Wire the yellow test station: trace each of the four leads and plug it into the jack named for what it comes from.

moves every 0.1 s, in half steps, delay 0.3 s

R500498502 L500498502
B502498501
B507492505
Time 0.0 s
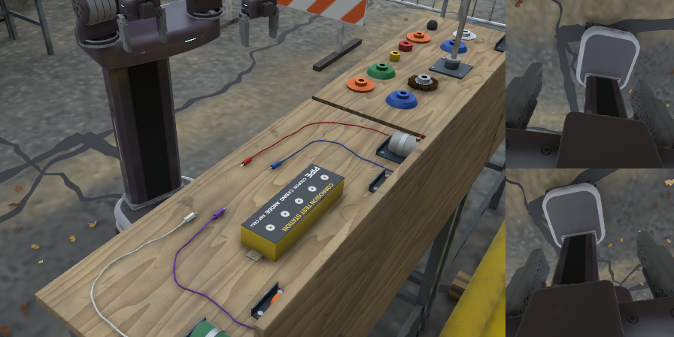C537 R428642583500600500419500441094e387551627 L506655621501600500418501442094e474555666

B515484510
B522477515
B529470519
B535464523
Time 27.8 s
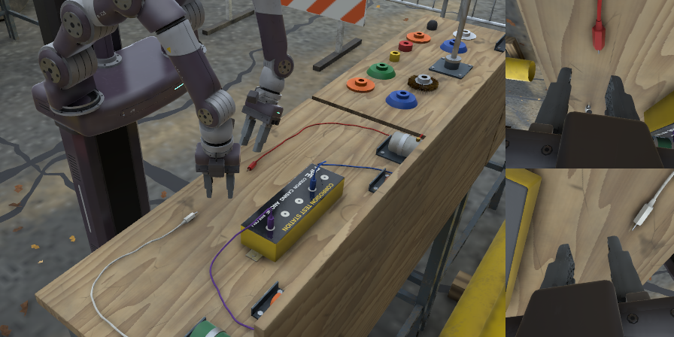C537 R480691485501600507400500507037e443578503 L499697541468587462576500435038e496582576

R465510508527526492500 L501516502481484512500
R468512507529526490500 L502516500486488509500
R470514505529526488500 L500510500491494504500
R472514506528524486500
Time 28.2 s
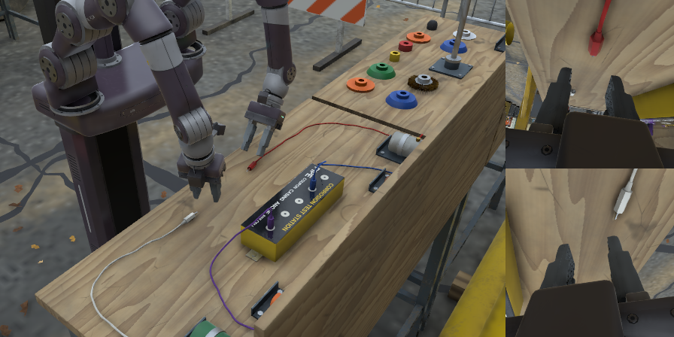C537 R472694487509596527405500531037e438580495 L500702541465574442586500449038e504592582

R472514506528524486500
R472516506528524484500
R476518505527522482500
R481520504525520481500
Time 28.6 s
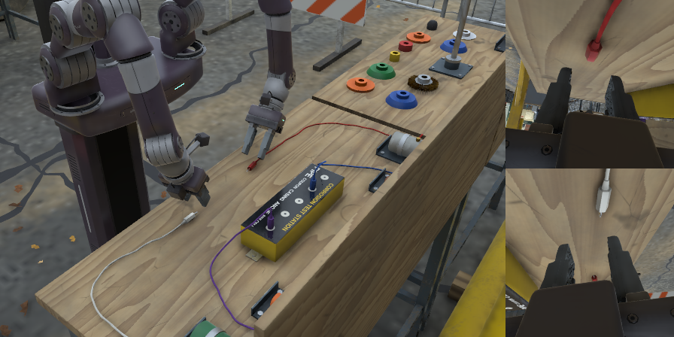C537 R467697488522588541411500546037e434583488 L500703541465571438587500451038e506595583

R485522503522518485500
R489520502515514489500
R494512501508506494500
hold
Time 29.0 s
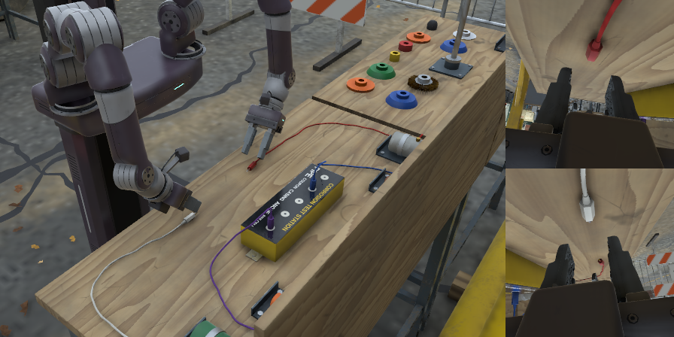C537 R462702488541574553420500561037e426593475 L500703541466571438587500451038e506595583

R500500502500500500500
hold
hold
R498498501
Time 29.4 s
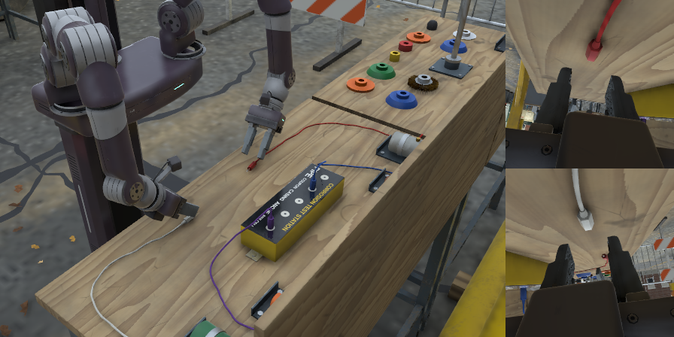C537 R461703488545571555422501563037e425596473 L500703541466571438587500451038e506595583

R497498503
R499498504
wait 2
L500502502
L497518503
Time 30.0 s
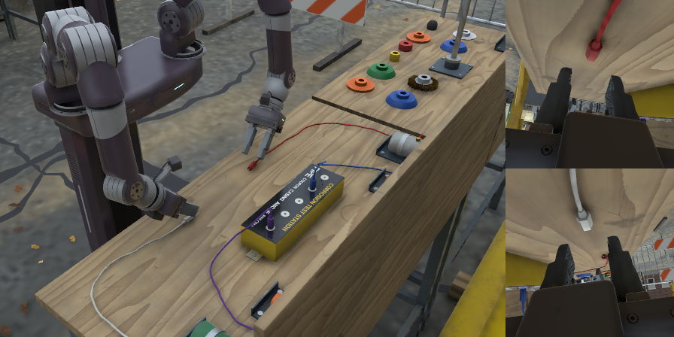C537 R461703489545571555422500563037e425596473 L500703541466571438587500451038e506595583

L497534503
L500536502500502500500
L500528502
L498514501
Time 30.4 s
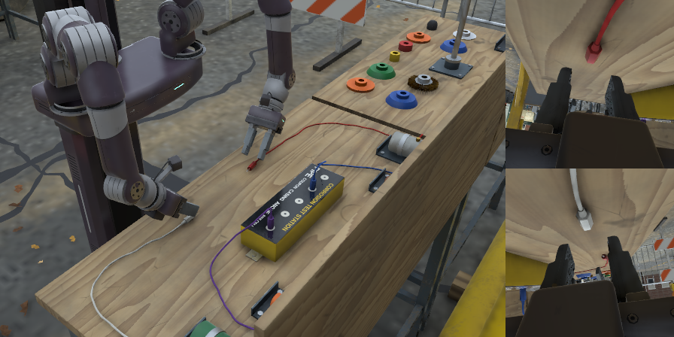C537 R462703489545571555422500563037e425596473 L500705541465571438587500451038e506597583

hold
hold
hold
L500498502500500500462
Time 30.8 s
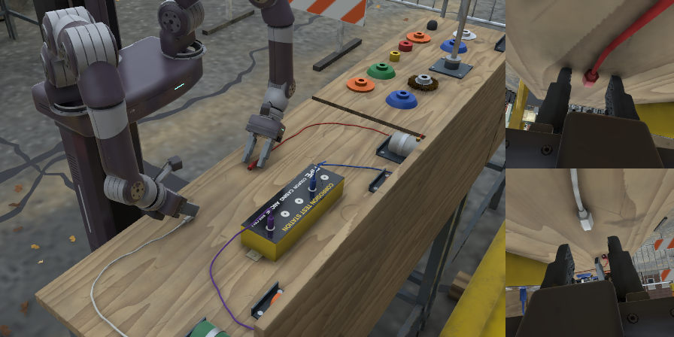C537 R462703489544571555422500563037e425596473 L500711541465571439587500450038e508602582

hold
hold
hold
hold
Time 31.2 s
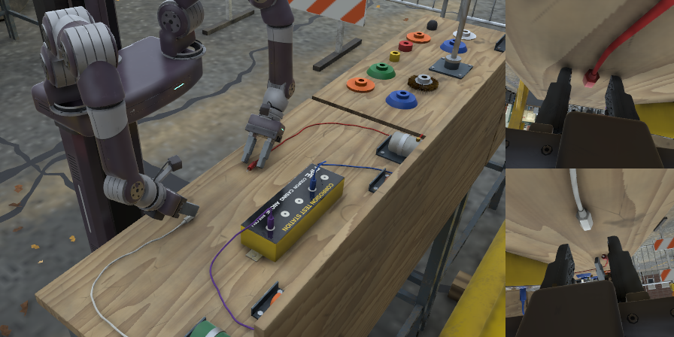C537 R462703489545571555422500563037e425596473 L500711541465571439587500450016e508602582

hold
L500478500505506495500
L501456496512516493500
L501446494517524488500
L500448492520528486500
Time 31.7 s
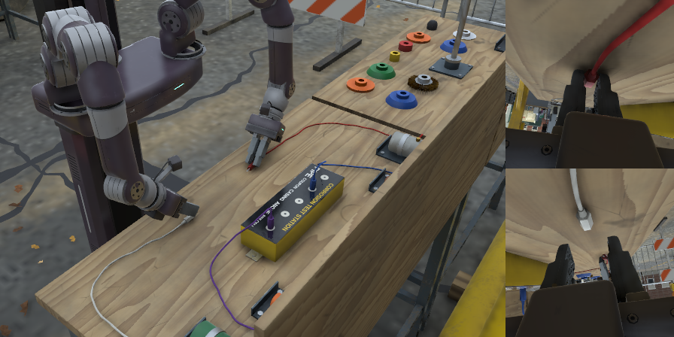C537 R462703489545571555422500563037e425596473 L500711541465571439586500450014e508602582

L501448488520530484500
L501448486521530482500
L500448484519530480500
L496450481517530479500
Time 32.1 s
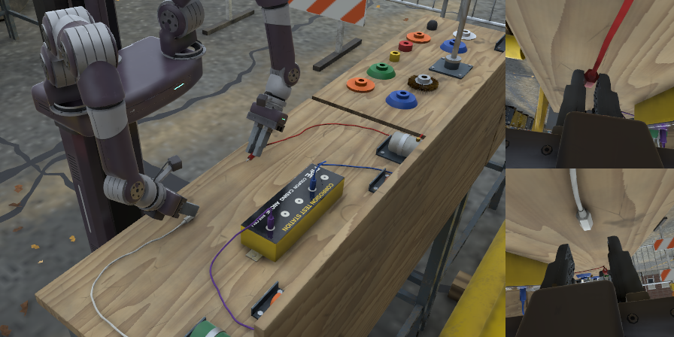C537 R461703489545571555422500563037e425596473 L500700539463581455577499436014e502590578

L495452476517530479500
L494456472515530479500
L494462464513530478500
L495470460513528478500
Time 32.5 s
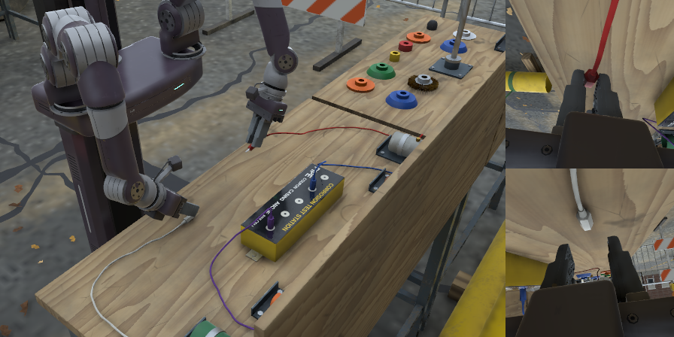C537 R462703489544571555422500563037e425596473 L501689535468592475561499421014e493578573

L496478456512528476500
L496486454510530476500
L497494452508530475500
L499498452506530475500
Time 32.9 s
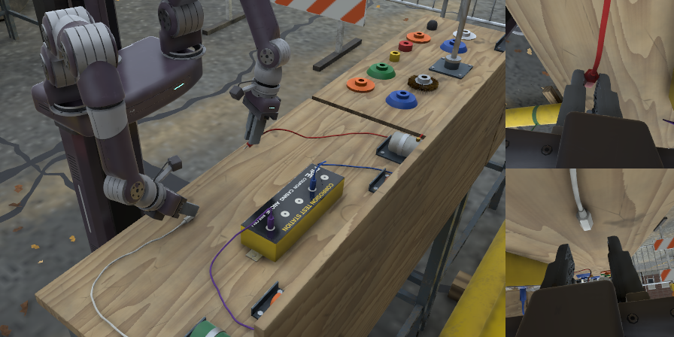C537 R462703488544571555422500563037e425596473 L500682526482598492540500408014e482573566

L503502453504530472500
L502506457503528472500
L504508458502528474500
L506508458500530473500
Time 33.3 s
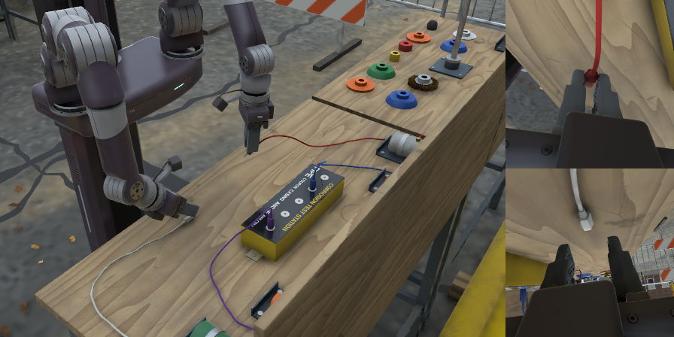C537 R461704488545571555422500563037e425596473 L500681515500600500519500402014e476575559

L507510461498530473500
L509510463498530473500
L511510463496530472500
L511510463494530472500
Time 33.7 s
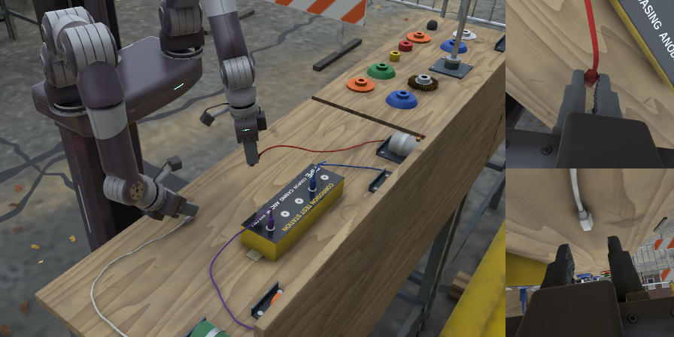C537 R461704488545571555422500563037e425596473 L501683507517598500500500400014e472578554

L512510466494528472500
L514510468492528473500
L518510469489530475500
L519508470489530475500
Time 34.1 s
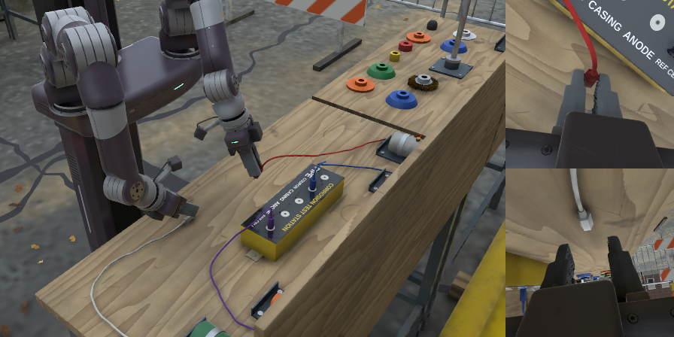C537 R461703488545571555422500563037e425596473 L504686497538592491476500403014e467583549

L519508472488530474500
L519506472486530474500
L520506474485530476500
L522506474485528478500
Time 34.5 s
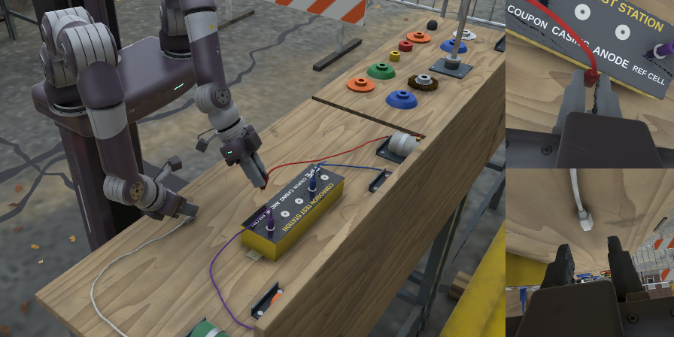C537 R461704488545571555422500563037e425596473 L507688490550583475455500410014e466588548

L533504467489518485500
L540502462494508492500
L537502466
R500498502 L528500476498502500500
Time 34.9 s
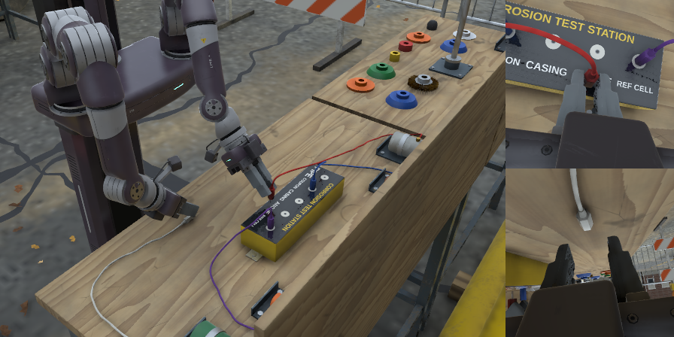C537 R461703488545571555422500563037e425596473 L511690484555572458440500420014e466593550

L515498489
hold
hold
hold
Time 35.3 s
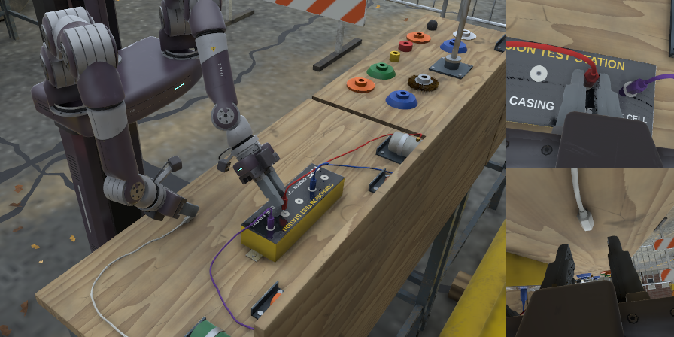C537 R461703488545571555422500563037e425596473 L518690476555571456438499422014e470599547

hold
hold
L501498504
L503498507
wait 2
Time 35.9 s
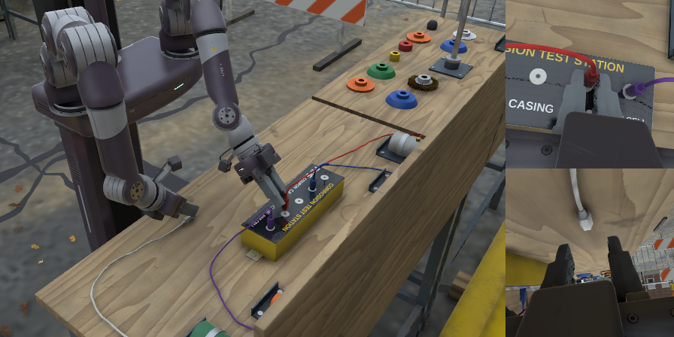C537 R461703488545571555422500563037e425596473 L518690477555570456438499421014e470599547

hold
L500500502502500499500
L500500502503500497500
L500500502
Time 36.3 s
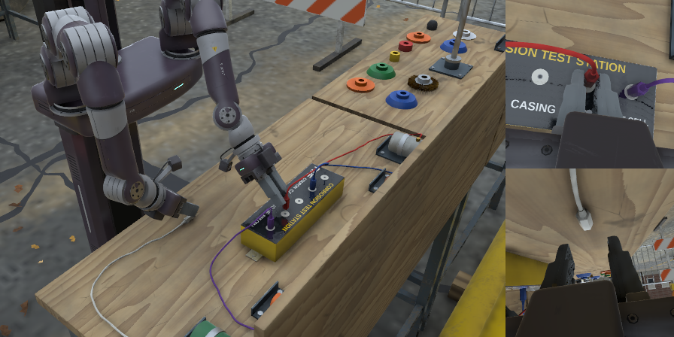C537 R461703488545571555422500563037e425596473 L519690477555570456438499421014e470599547

L500500502
L499504504
L499508504
hold
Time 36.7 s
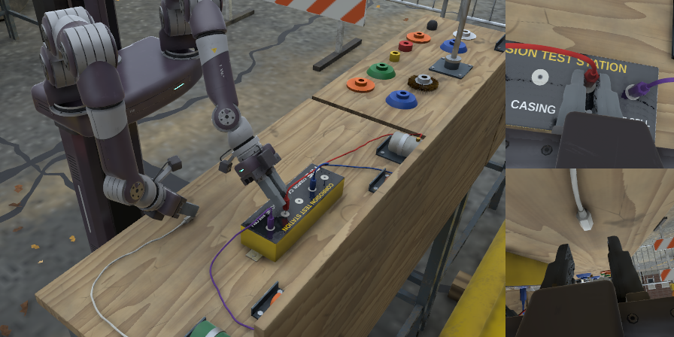C537 R461703488545571555422500563037e425596473 L519691477557570457438501421014e470599547

L499504504500500500500
hold
hold
L499510504
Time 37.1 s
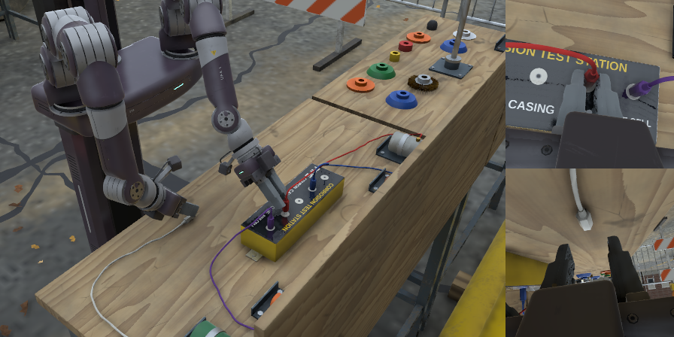C537 R461703488545571555422500563037e425596473 L518692477557570456438501421014e470600546

L499520504
L499526504501500502500
L499530504503500505500
L499530504505500505500
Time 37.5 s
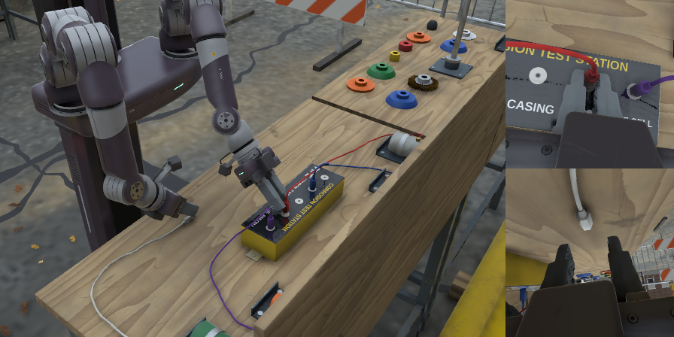C537 R461703489545571555422500563037e425596473 L518693477557570456438501421014e470601546

L499534506
L499534506506500508500
L499532506
L501516506505502505500
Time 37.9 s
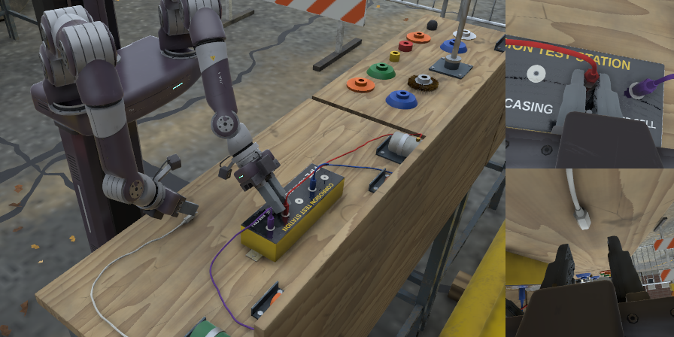C537 R461703489545571555422501563037e425596473 L518694477557569456439501421014e470604545

R502502499 L501500504502502500500
R502518500 L501496504
R500532502 L501494504
R499532504 L499496504
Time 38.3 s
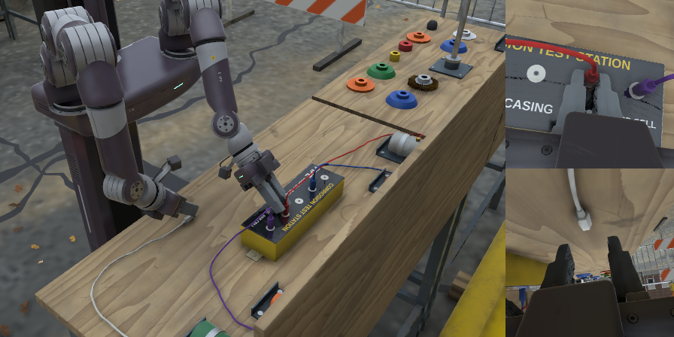C537 R461704488545571555422500563037e425597473 L518694477557570456438501421014e470603546

R499524504 L499498504
R499512504
hold
R500500502
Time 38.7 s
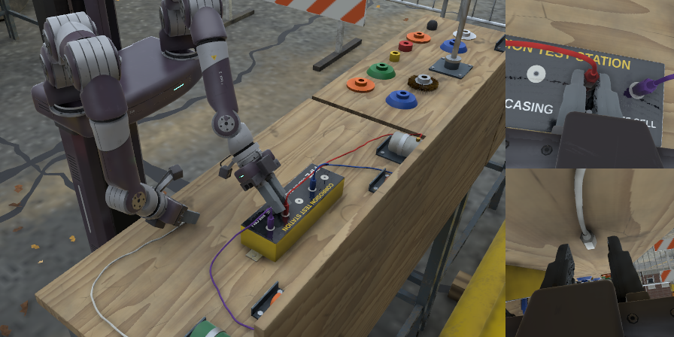C537 R462710488544571555422500563037e426601472 L518694477557570457438501421014e470603546

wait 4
R501496504
hold
hold
hold
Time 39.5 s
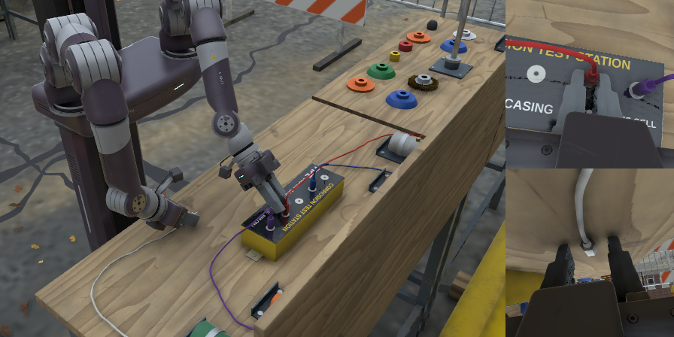C537 R461711488545571555422500563037e426603471 L518694477557570456438501421014e470603546

R500500502500500500463 L501498504500500500524
hold
hold
hold
hold
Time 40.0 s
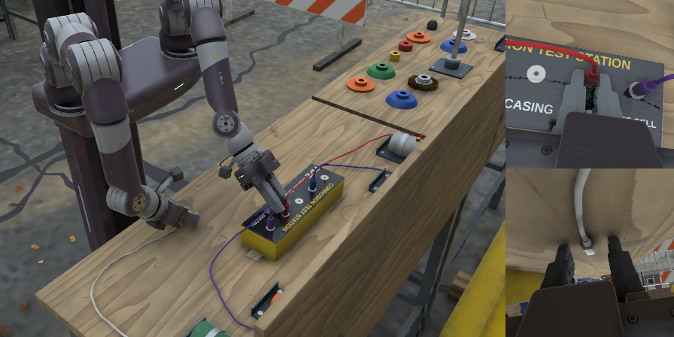C537 R462711489544571555422500563033e427603471 L519694477557570456438501421025e470603546

hold
L485492519501498502500
R500496502e500502502 L472484539503496505500e487466511
R501476502493494504500 L470476565506492508500
R505454505488486507500 L479472588509486512500
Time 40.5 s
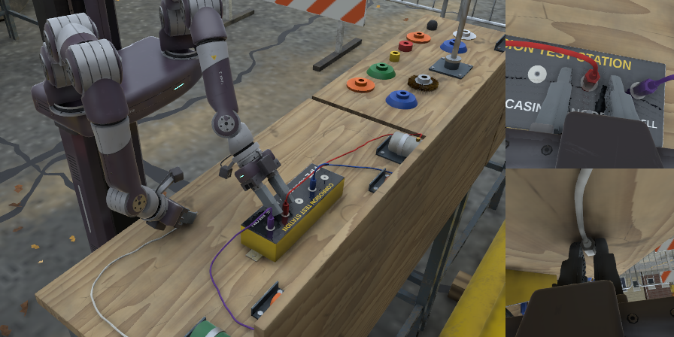C537 R462711488544571555422500563013e427603471 L518694477557570457438501421038e470602547

R511442507483478512500 L492474605510482517500
R514438510480474514500 L505476610510480517500
R518440510478472515500 L518478609510480517500
R521442515476472513500 L526480609510480517500
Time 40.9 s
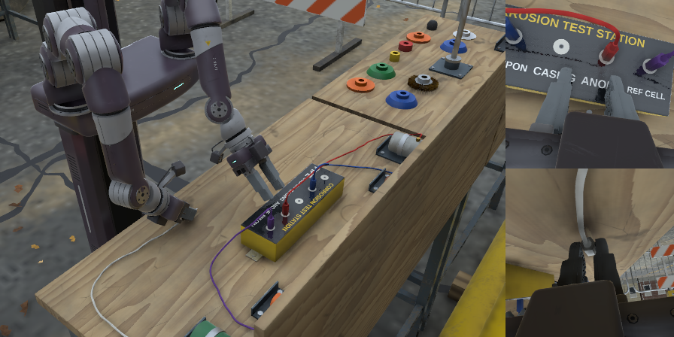C537 R462706488540574554419501559013e427597474 L513690489555575463443501418038e468593551

R528446521475472511500 L530482608508480516500
R533450526475472511500 L533484606507480516500
R538458530475474511500 L537484605507480514500
R544464531475474509500 L541484604507480514500
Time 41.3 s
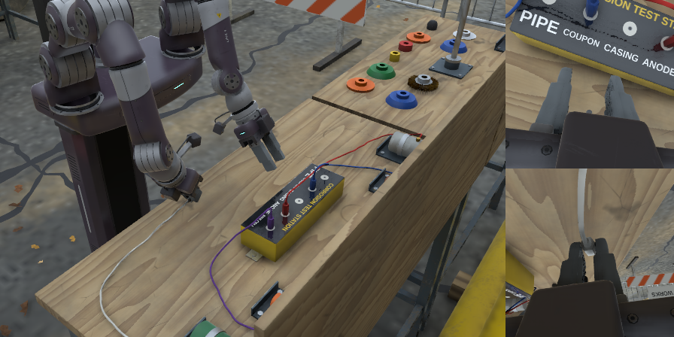C537 R466694490522586547409500542013e432583486 L516686511549583475454500411038e470581561

R548472534474472506500 L542486602506480512500
R549478534474472504500 L544488601504480511500
R549484534473472502500 L546488601504480509500
R549488534473472500500 L547488599504480509500
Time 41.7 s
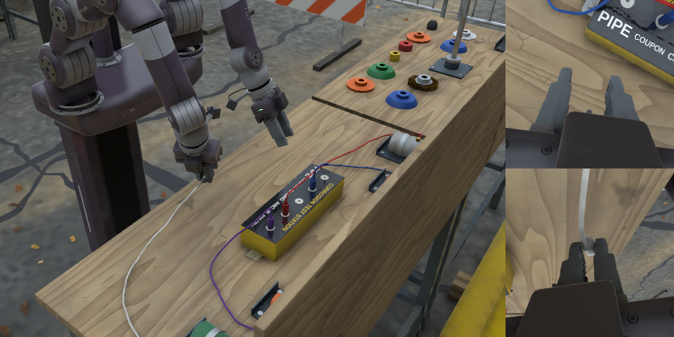C537 R474685496508594533403500524013e436574500 L523683532543589485466500406038e476573571

R552494533473472500500 L549488598503480507500
R552498531473474500500 L550490594503482507500
R553502529474474498500 L544492584503484505500
R553502527472474496500 L537492570501486502500
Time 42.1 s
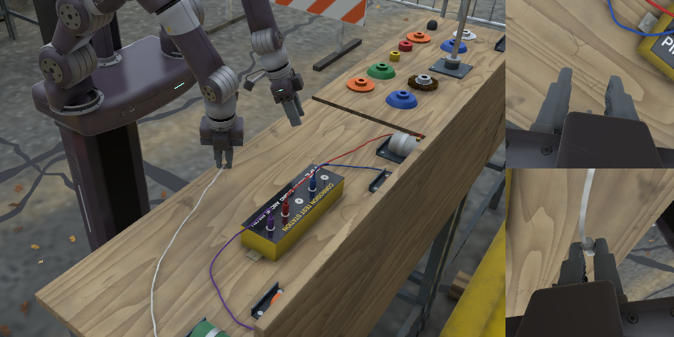C537 R484682503501599514400500503013e442573512 L533680553537593492480499402038e483568580

R551504526473472494500 L527492550502490500500
R550506524473472492500 L519494533502494499500
R551508520476472490500 L510496517
R549510518476472490500 L503496507
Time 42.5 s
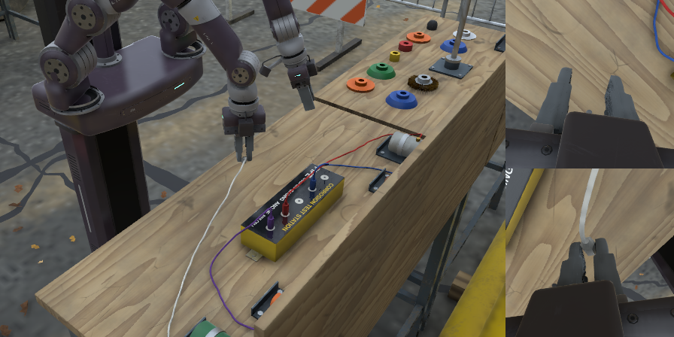C537 R498682510501600492402500481013e449576524 L543679572534594497492499400038e491565589

R550510516474472490500
R550510514474474488500
R549510511477474486500
R547512509477472484500
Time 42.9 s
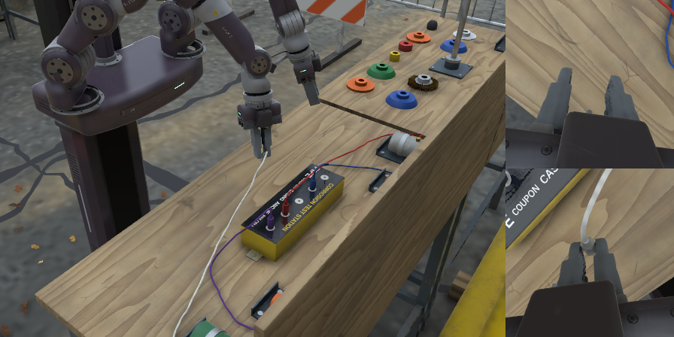C537 R509685515510596475408500461013e454581532 L545679575534594498493500400038e492565590

R548512505477472484500
R547512501477472482500
R548508497478472480500
R545508494478472480500
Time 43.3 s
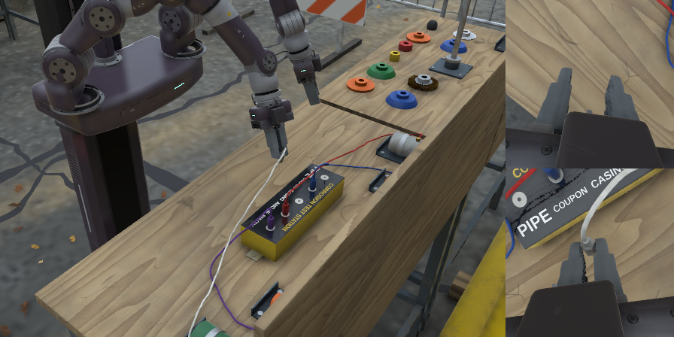C537 R518687517524590463416500446013e456585536 L545679575534594498493500400038e492565590

R544508490480472481500e510530500
R546506488482474479500e512532494
R551504483489482485500e515534489
R552502479496492493500e520534486
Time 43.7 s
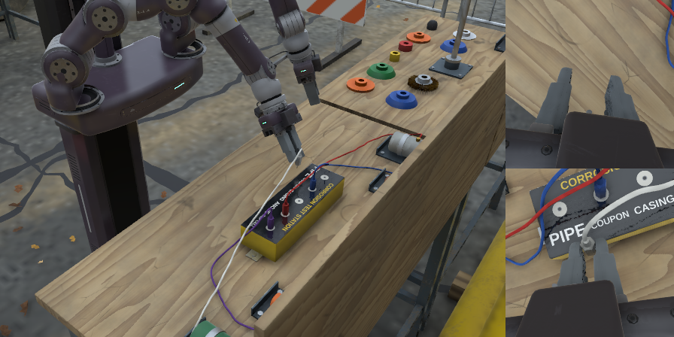C537 R530690517545578456430500428013e459593539 L545679575534594498493500400038e492565589

R544500478e520528486
R533498483e515520489
R515496489e508512494
Re503504497
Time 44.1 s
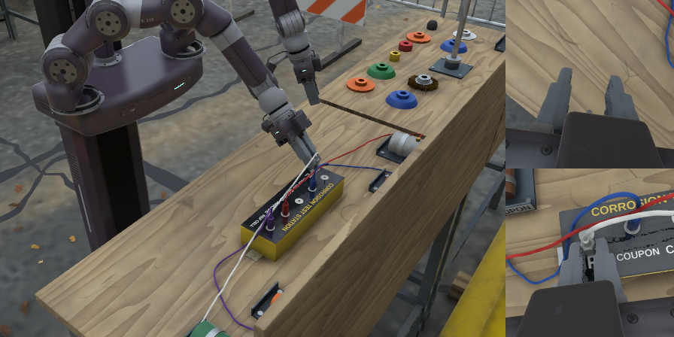C537 R540691515556571457438500421013e462598537 L545678575535594498493500400038e491565590

hold
R498498500
hold
hold
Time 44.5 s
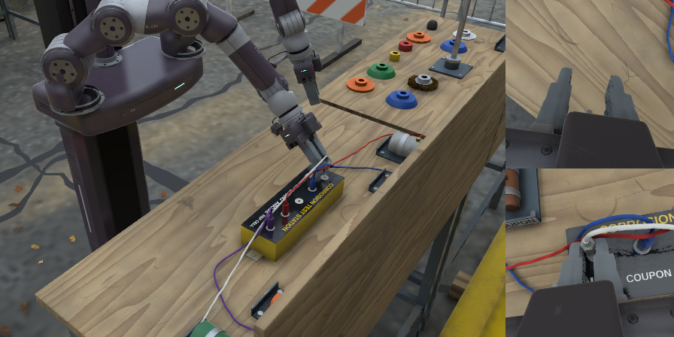C537 R545691512556571457438500421013e463601536 L545679575534594498493500400038e491565590

hold
R494498499 L494498499
L495498497
R495498497
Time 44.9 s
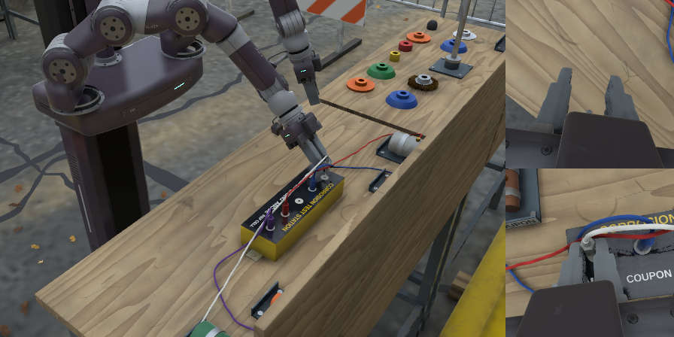C537 R545691512556571457438500421013e464601536 L545679575534594498493500400038e492565590

L496498499
hold
hold
R498498501
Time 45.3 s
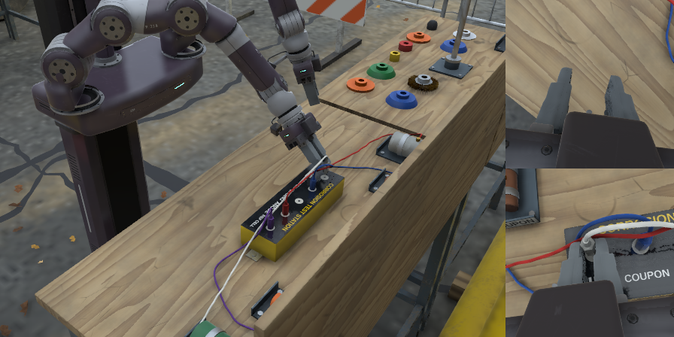C537 R544691512556571457438500421013e463601535 L544679575534594498493500400038e491565589

R498500501498500501500
R496502501
R496502501500498500500
R496506499
R498506500
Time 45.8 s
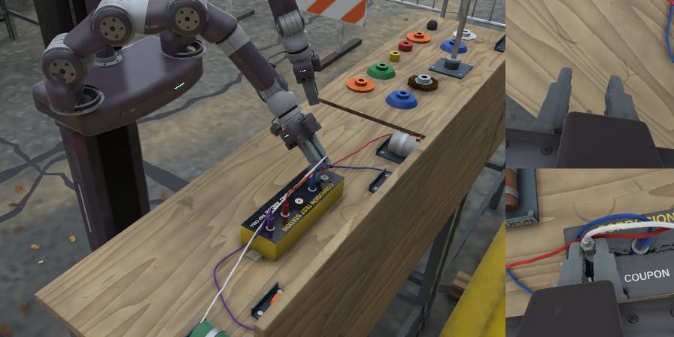C537 R544692512555571456438499421013e464601536 L544679575534594498493500400038e491565589

R498504500
hold
hold
R498512501
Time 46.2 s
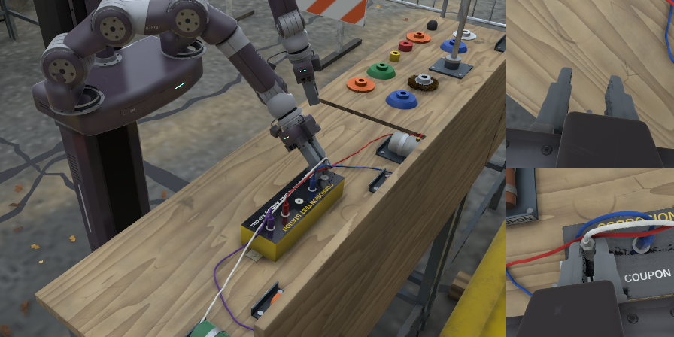C537 R544693512556571456439499421013e464602535 L544678575534594498493500400038e491565589

R496522501
R496530501503500503500
R496532501505500505500
R496536501
R496534501504498507500
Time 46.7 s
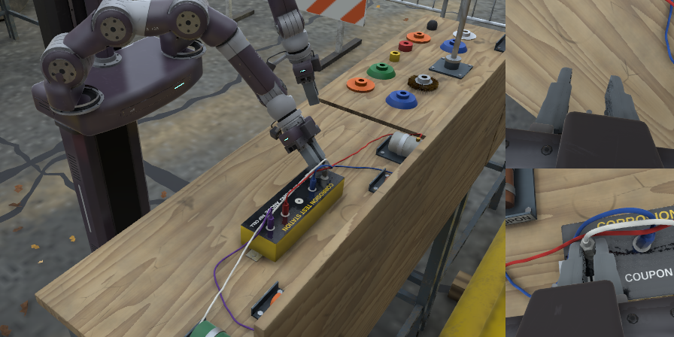C537 R544694512556570456439499421013e464604536 L544678575535594498493500400038e491565589

R496534501
R496530501
R496516501503498505500
R496500499501498502500
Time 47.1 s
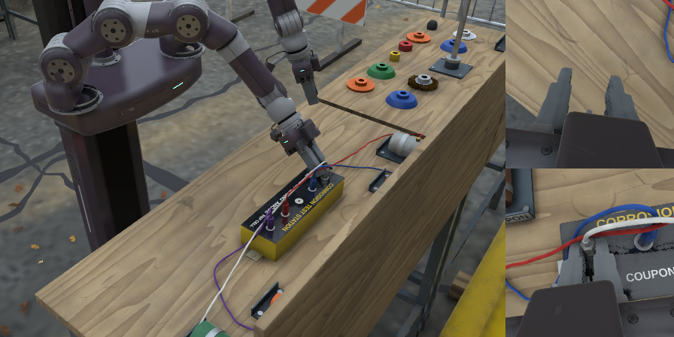C537 R544696512556570456438500421013e465605536 L544678575535594498493500400038e492565589

R496494499
R498494500500500500500
R498496501
R498498501
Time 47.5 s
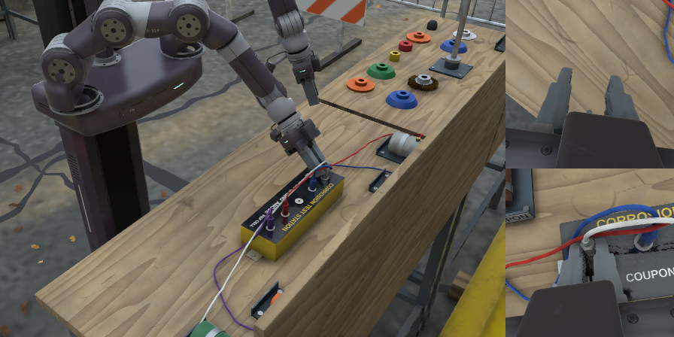C537 R544696512556570456439500421013e464605536 L544679575534594498493501400038e491565589

hold
hold
R498498500500500500524
R498500500
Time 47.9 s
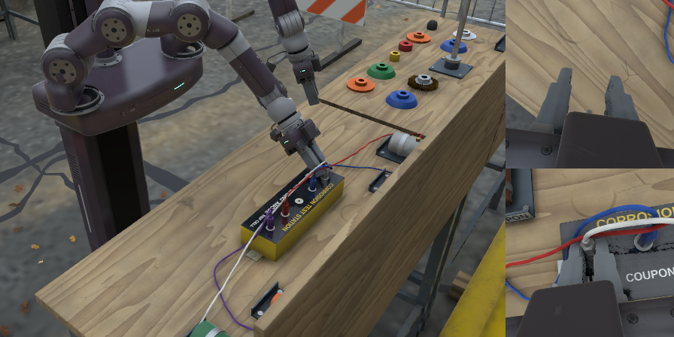C537 R544696512556570456438499421013e464605536 L544678575534594498493500400038e491565589

hold
hold
R493496503
R486494509
